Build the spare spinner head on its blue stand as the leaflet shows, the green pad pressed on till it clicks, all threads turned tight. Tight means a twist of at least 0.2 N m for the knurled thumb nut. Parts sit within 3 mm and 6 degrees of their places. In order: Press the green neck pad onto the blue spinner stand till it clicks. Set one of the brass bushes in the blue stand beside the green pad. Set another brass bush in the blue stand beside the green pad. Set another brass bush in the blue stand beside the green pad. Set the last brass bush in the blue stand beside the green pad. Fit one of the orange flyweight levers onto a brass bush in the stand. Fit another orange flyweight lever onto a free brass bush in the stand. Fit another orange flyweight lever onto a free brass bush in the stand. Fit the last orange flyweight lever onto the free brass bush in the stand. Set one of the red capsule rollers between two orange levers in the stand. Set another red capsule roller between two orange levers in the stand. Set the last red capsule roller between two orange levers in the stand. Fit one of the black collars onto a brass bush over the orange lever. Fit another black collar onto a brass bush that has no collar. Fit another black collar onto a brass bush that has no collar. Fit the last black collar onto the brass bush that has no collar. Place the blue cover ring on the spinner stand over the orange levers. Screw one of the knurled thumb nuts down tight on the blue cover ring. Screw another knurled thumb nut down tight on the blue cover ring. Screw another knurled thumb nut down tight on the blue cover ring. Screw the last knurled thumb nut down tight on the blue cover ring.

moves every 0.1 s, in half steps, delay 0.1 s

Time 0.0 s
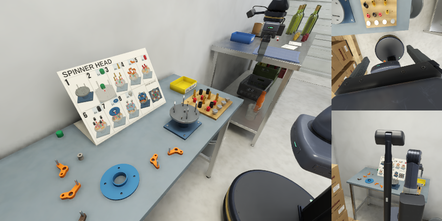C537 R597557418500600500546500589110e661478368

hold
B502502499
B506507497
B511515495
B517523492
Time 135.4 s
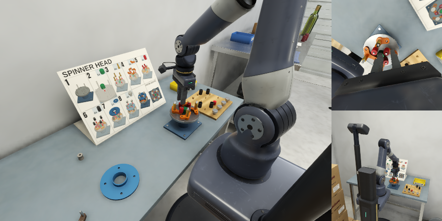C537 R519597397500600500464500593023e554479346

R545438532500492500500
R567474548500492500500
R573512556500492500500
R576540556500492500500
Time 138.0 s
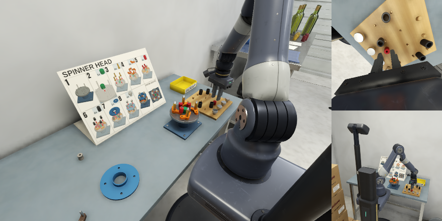C537 R568619432500600500445500584023e566493382

R499532498
R500522497
R500512500
hold
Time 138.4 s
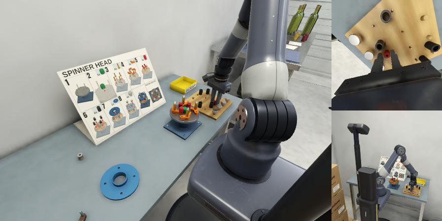C537 R568625432500600499445500584023e566496386

hold
R500498497502500499477
hold
R500500500
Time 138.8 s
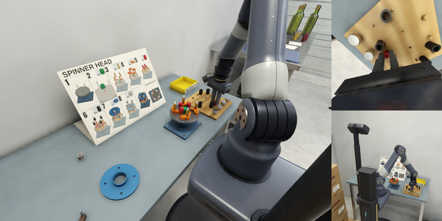C537 R568625432500600500445500584016e566495385

hold
hold
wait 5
R500480500
R499454498
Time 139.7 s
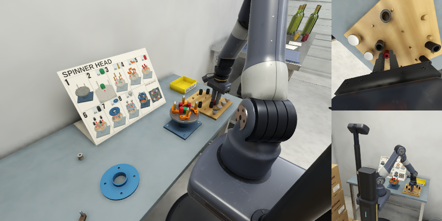C537 R568624432500600500445500584016e566495384

R494432490
R485420479
R469420463
R456430451
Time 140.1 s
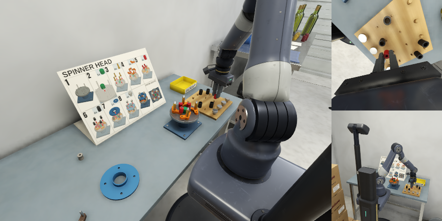C537 R566609430500600501445500584016e564486371

R447444440
R443458433
R440466428
R438474429
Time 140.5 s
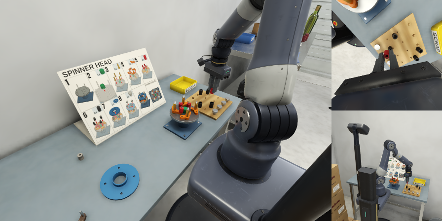C537 R554598416501600501445500584016e561480353

R435476429
R435476426
R437478428
R438482429
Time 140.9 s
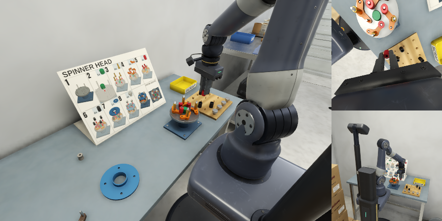C537 R540593401501600501445500584016e561478339

R442494434
R452508446
R468520465
R483526483
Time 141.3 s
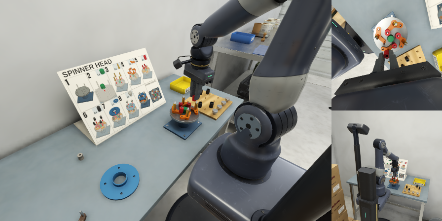C537 R529592388501600501445500584016e562478335

R493520495
hold
hold
hold
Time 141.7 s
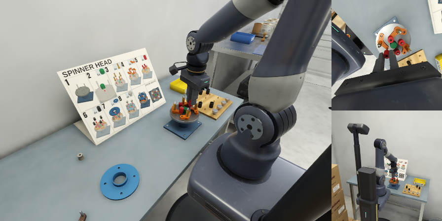C537 R527595387501600500445500584016e560478336

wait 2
R500504500
R501508502
R501512502
R500512500
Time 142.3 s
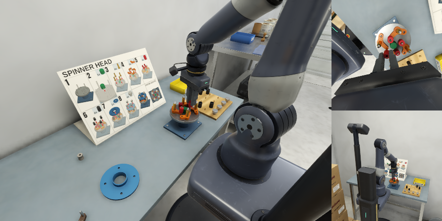C537 R527597387500600500445500584016e560478338

R500510500
R500510500
hold
hold
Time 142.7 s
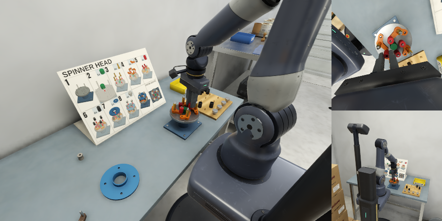C537 R527599387501600500445500584016e558478339

hold
R501512502
R500524500
R500524500
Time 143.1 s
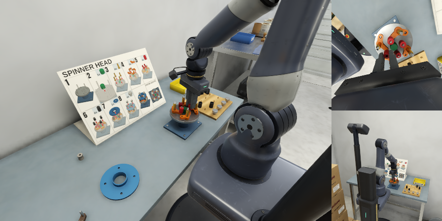C537 R527602387501600500445500584016e557478342

R500518500
hold
hold
R502500499
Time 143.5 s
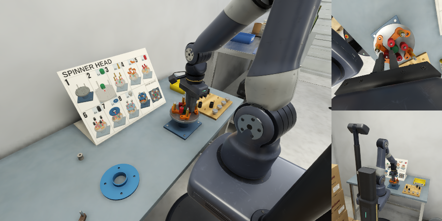C537 R527604387500600500445500584016e556479344

hold
R501500502500500500510
R501498502500500500507
hold
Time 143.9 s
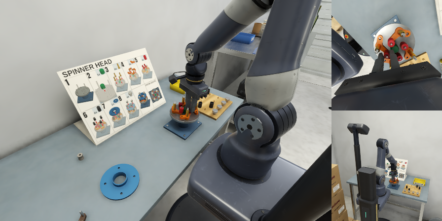C537 R527604387501600500445500584023e556479344

hold
R500496500
R500476500
R504454505500504500500
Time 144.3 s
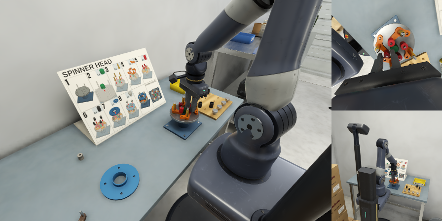C537 R527602387501600500445500584023e557478342

R514440522500512500500
R524440548500520500504
R535476570498524501500
R542516585500526500500
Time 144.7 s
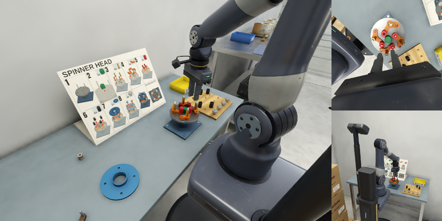C537 R532592396500600500457500590027e560478339

R545544588500526500500
R543552582500524500500
R541558580502524499500
R539564577502526499500
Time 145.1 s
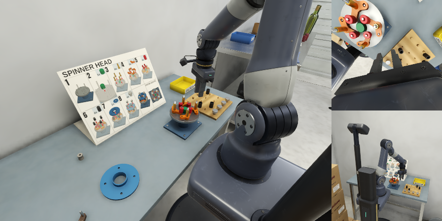C537 R542602414500600499474501597027e557482359

R533564564502524499500
R526562549502520499500
R516554531500514500500
R507540515501508502500
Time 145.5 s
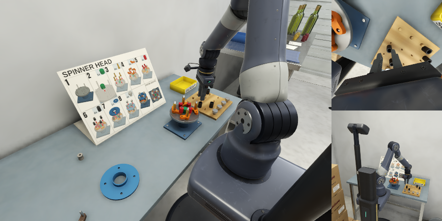C537 R547615425500600499489501599027e556489375

R502522506
hold
hold
hold
hold
